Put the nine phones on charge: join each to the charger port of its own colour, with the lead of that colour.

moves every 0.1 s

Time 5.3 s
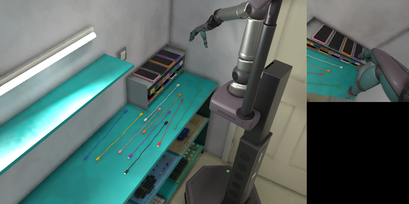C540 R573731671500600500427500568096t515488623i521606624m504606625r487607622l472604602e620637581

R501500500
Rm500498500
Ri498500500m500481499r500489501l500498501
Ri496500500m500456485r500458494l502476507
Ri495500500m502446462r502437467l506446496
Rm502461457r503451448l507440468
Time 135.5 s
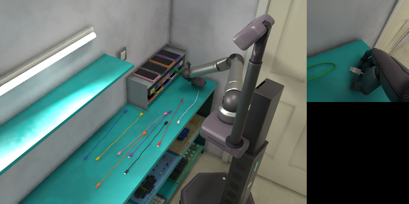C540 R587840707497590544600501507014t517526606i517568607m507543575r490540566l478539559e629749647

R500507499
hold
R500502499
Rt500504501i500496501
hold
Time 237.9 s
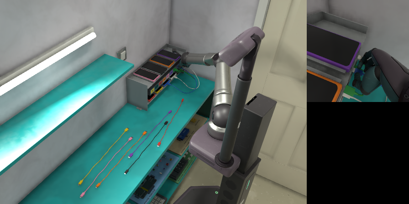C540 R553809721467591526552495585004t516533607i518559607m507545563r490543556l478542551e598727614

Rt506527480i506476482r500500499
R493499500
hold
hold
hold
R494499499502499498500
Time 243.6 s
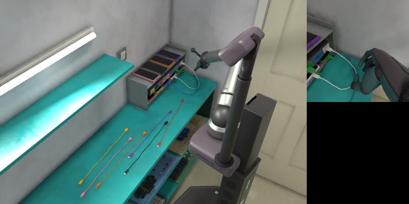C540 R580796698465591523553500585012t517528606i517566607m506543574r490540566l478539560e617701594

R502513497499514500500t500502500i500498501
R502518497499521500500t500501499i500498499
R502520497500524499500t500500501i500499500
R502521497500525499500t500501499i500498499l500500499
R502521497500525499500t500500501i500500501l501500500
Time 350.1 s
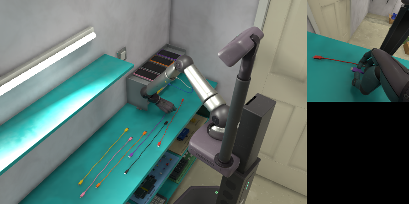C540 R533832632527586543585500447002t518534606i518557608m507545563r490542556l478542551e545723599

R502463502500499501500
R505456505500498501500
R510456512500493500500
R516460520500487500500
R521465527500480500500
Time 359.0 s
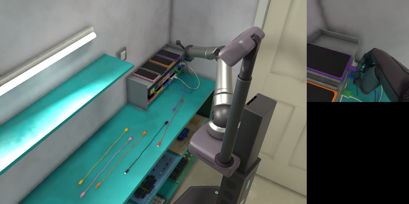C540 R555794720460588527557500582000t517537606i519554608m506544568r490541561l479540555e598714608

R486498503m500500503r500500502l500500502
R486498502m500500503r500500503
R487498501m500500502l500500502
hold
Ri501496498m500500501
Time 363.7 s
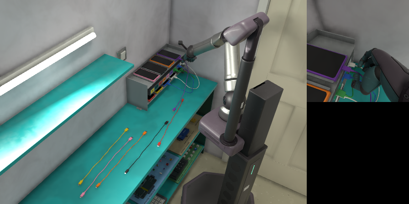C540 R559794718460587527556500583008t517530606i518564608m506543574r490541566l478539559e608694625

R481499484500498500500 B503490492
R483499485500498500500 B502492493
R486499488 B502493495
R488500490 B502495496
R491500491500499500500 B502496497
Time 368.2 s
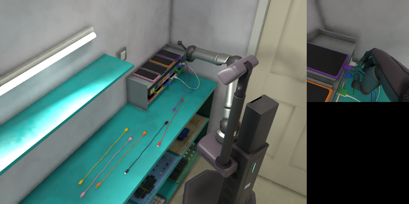C540 R558793718460588527556500583008t517530606i518564608m506543574r490541566l478539559e618732611

Re501525496
Re501525497
Re501525497
Re500526497
Re500527498
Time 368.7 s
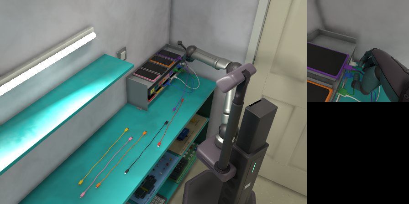C540 R558794718460588527556500583008t517530606i518564608m506543574r490541566l478539559e619742609

Re500528498
Re499528499
Re499528499
Re499526500
Re499523501
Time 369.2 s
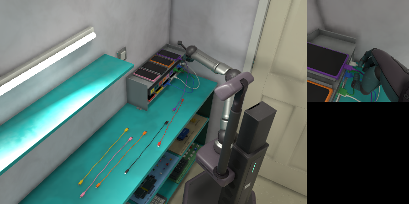C540 R558793718460588527556500583008t517530606i518564608m506543574r490541566l478539559e619753608

Re499520501
Re498518501
Re498516501
Re498514501
R501500499e499512501
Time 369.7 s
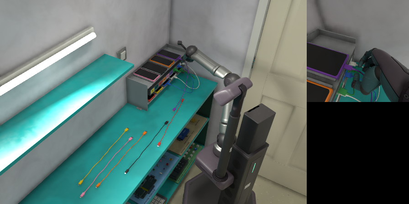C540 R558793718460588527556500583008t517530606i518564608m506543574r490541566l478539559e618760609

Re499511501
hold
hold
Re499505501
hold
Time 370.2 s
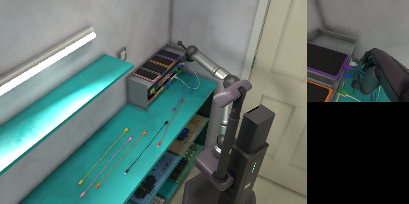C540 R558793717460588527556500583008t517530606i518564608m506543574r490541566l478539559e618763609

hold
hold
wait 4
R501500499e500496500
Re501494500
Re501491500
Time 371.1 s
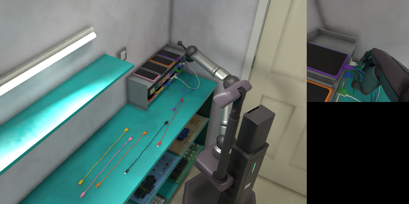C540 R558794717460588527556500583008t517530606i518564608m506543574r490541566l478539559e618763609

R500501500e501490500
Re501489500
Re501487500
Re501485500
R501500499e501484500
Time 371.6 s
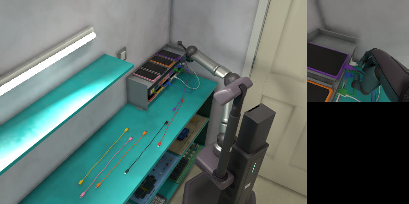C540 R558794718460588527556500583008t517530606i518564608m506543574r490541566l478539559e618758609

Re501482500
Re501481500
Re501479501
Re501478501
Re501477502
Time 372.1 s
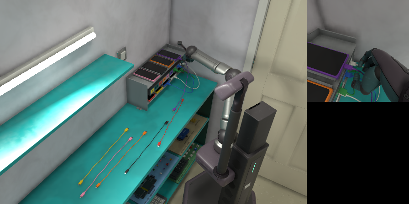C540 R558794718460588527556500583008t517530606i518564608m506543574r490541566l478539559e619750609

Re500476502
Re500475503
Re500474503
Re499474504
Re499474504
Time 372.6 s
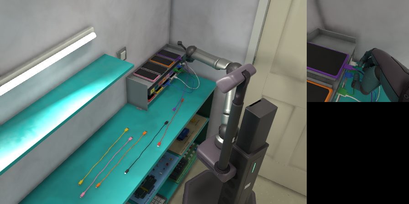C540 R558794718460588527556500583008t517530606i518564608m506543574r490541566l478539559e619740610

Re498474505
Re498474505
Re498475506
Re498476506
Re497476507
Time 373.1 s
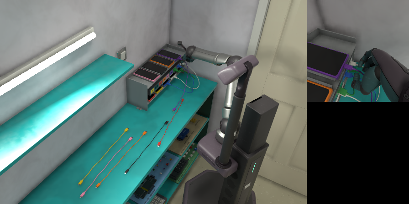C540 R558794718460588527556500583008t517530606i518564608m506543574r490541566l478539559e618730611

Re497476507
Re496476507
Re496477508
Re496477508
Re495477509
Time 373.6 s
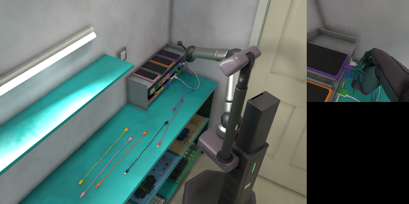C540 R558794718460588527556500583008t517530606i518564608m506543574r490541566l478539559e617720614

Re495477509
Re494477509
Re494478509
Re494479509
Re494480509
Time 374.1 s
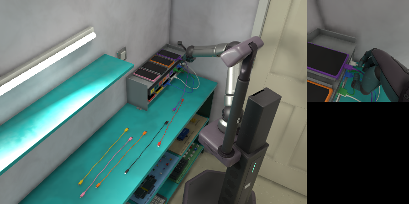C540 R558794718460588527556500583008t517530606i518564608m506543574r490541566l478539559e615711617

Re494480510
Re493480510
Re493480510
Re493481510
Re493482511
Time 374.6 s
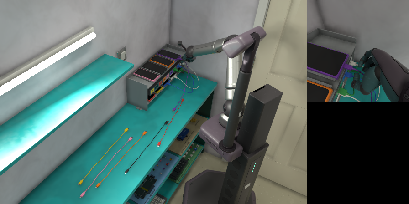C540 R558794718460588527556500583008t517530606i518564608m506543574r490541566l478539559e613703621

Re493482511
Re493483510
Re493485509
Re494488508
R500499499e495490507
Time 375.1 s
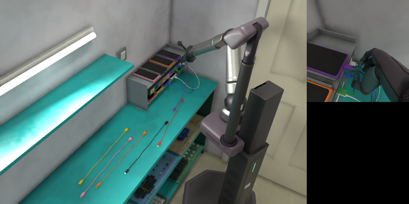C540 R558794718460588527556500583008t517530606i518564608m506543574r490541566l478539559e610697625

R501498499e496491506
Re497492506
hold
Re497495505
hold
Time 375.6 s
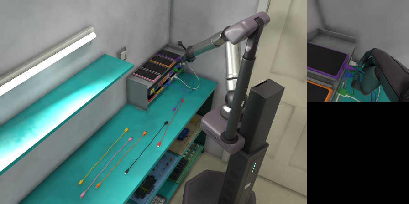C540 R558794718460588527556500583008t517530606i518564608m506543574r490541566l478539559e609694627

R500498499e498496503
Re499498503
hold
hold
hold
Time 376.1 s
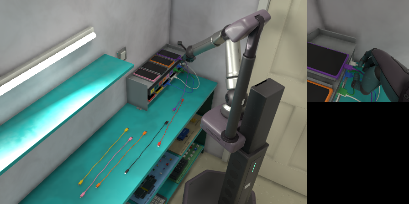C540 R558794718460588527556500583008t517530606i518564608m506543574r490541566l478539559e608692628

R502497498t500499500i500501500
R508487493
R514477487500499500500t500496500i500504500
R514478479500493500500
R510488473500486500500
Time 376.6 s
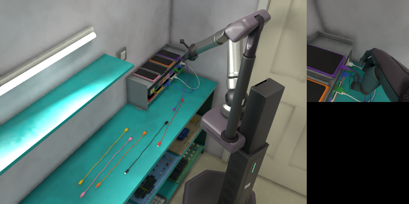C540 R561788713459588526553500585014t517526606i518567608m506543575r490541566l478539559e611688623

R502503468500480499500
R497513465500477499500
R493519463499475499500
R492522462499474500500
R492523462499474500500
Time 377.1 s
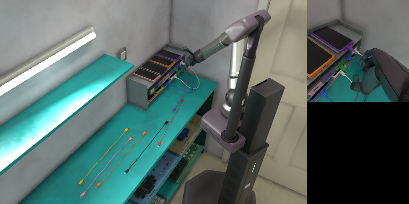C540 R559794699454588512524500597015t518526606i518568608m506543575r490541566l478539559e617685620

R491523462500474500500
R491522462500474499500
R490521463500474499500
R490521463500474500500
R491521463500474500500
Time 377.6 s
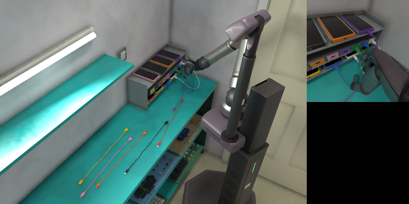C540 R555803684454589495488500599015t518526606i518568608m506543575r490541566l478539559e632692626

R491521463501474500500
R491521462501474500500
R490522463501474500500
R490522462500474500500
R490522462500474499500
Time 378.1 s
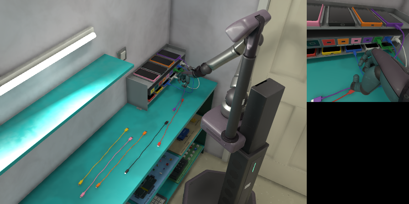C540 R551812669459589480454499589015t517526606i518568608m506543575r490541566l478539559e643704632

R490522463500475499500
R490523463500475499500
R490523463500475500500
R491524464501474500500
R491525465501474500500
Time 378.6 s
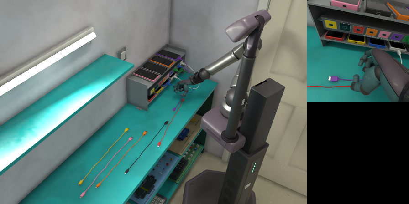C540 R547822654470590467426500567015t517526606i518568608m506543575r490541566l478539559e646714638

R491527466501474500500
R492527468500476499500
R494520477500482499500
R497511487
hold
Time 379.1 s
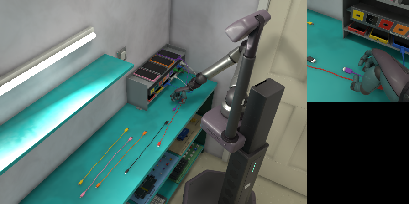C540 R544830644480590461411500546015t517526606i518568608m506543575r490541566l478539559e643723644

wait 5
R501500500
hold
hold
R496506494500501500500
R491512489
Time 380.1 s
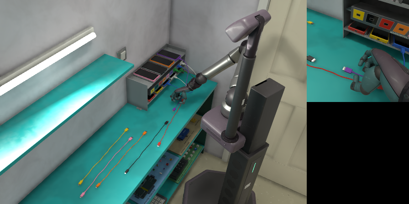C540 R544831644480590461411500546015t517526606i518568608m506543575r490541566l478539559e642724644

R488518485500502501500
R488521486
R491521489
R494520493501501500500
R497517496
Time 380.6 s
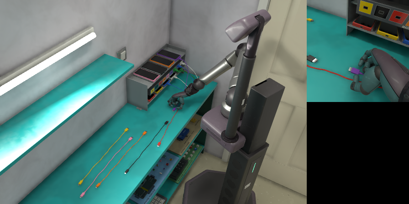C540 R540839639479590461412500547015t517526606i518568608m506543575r490541566l478539559e639732648

R499513498
R501508499
hold
Rt499504501i500495500
hold
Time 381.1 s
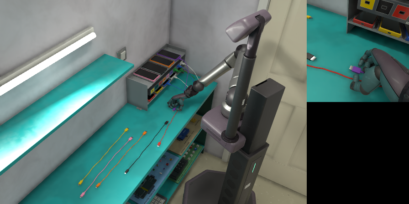C540 R540841639479590462412500548014t519527605i518567607m506543575r490541566l478539559e638734649

Rt499503501
Rt498499501i500496501
Ri500496501
Ri500496501
Ri500496500
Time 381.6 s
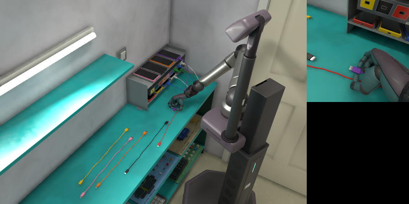C540 R540841639479590462412499548010t519527606i518560608m506543575r490541566l478539559e638734649

Ri501495500
hold
Ri500496501
Ri500496501
Rt499503500i500498499m500500499
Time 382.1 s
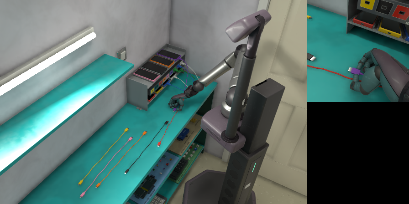C540 R540841639479590462412500548008t519527606i519555608m506543575r490541566l478539559e638734649

Rt499509497i501493496m500500497r500500497l501501498
Rt500515495i502489493
R500501499t500514494i503487492m500500497r500500497l501501497
R499497499t499514493i502485491m500500497r500500497
R499489499t499514493m500500497l500500498
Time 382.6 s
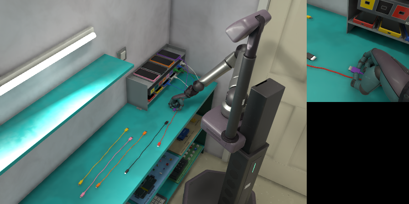C540 R540841639479590462412500548004t520531607i519557609m506543570r490541562l479540556e639734649

R500477499i503484491m500500497r500500497l500500498
R500472499t500512493i502484491m500500497l500500498
Rt499507496i501488494m500500497r500500497l500501498
Rt499506496i502490494m500500497l500501498
Rm500500497r499501497l500501498
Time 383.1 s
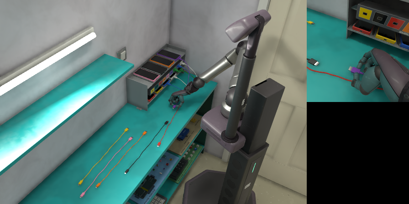C540 R540834639479590462412500548004t518532607i518558610m507544565r491541558l479541552e639726647

Rm500501498
R501499499t500506496l500501499
hold
Rm500501499r500502499
R501498500
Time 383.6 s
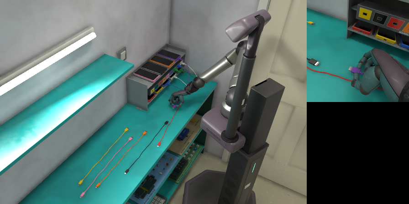C540 R540834639479590462412499548005t519532607i518558610m506545563r490542556l478542551e639726647

R503487501499501501500
R505475504497502502500
R510467507497508502500
R514468510498515501500
R519472512499521500500
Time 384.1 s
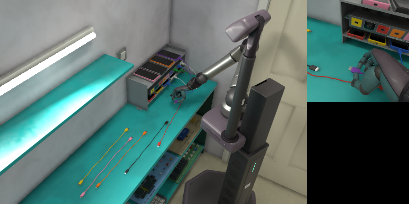C540 R543824642474589462417499556005t519532607i518558610m506545563r490543556l478542551e643720642

R522475515500524500500
R523477516500524500500
R524479517500524500500
R522480517500524500500e516481479
R520482518500524500500e513483481
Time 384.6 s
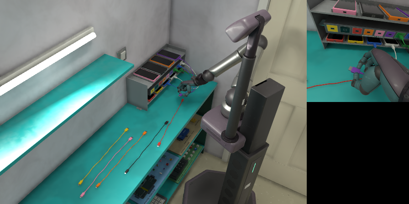C540 R551815649462589473440500580005t519532607i518558610m506545563r490543556l478542551e651710633

R518483519500524500500e508484483
R515485520500524500500e501483486
R512486522500524500500e495483489
R509487523500524500500e490484492
R506489524500524500500e485485496
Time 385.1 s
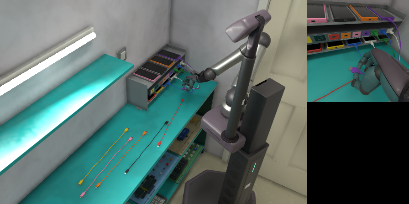C540 R556810658455588486470500595005t519532607i518558610m506545563r490543556l478542551e651703627

R504491526500524500500e481487499
R501492528500524500500
R498494529500524500500
R496495531500524500500
R494497533500525500500
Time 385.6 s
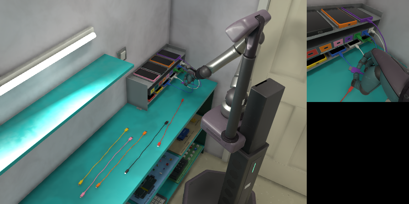C540 R556807670453588501503500600005t519532607i518558610m506545563r490543556l478542551e642699628

R492498533500525500500
R490499533501525500500e468505515
R490499533501524500500e469508516
R490499533500524500500e470511516
R489500532500524500500
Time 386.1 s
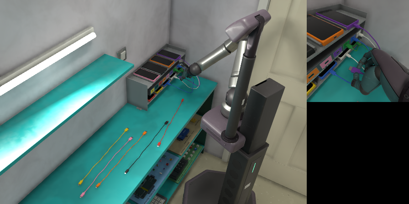C540 R553807685456588517536500593005t519532607i518558610m506545563r490543556l478542551e630700634

R486502530500523500500
R482505527500518499500i502489494
R478507524i502490495
R483507516
R490504509
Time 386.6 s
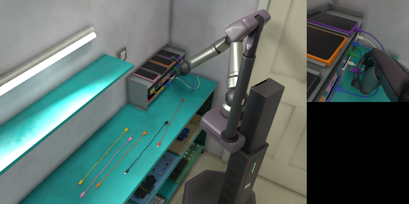C540 R546809695461589525553500585005t519532607i518558610m506545563r490543556l478542551e618707640

hold
hold
hold
hold
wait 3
R511497490500493500500
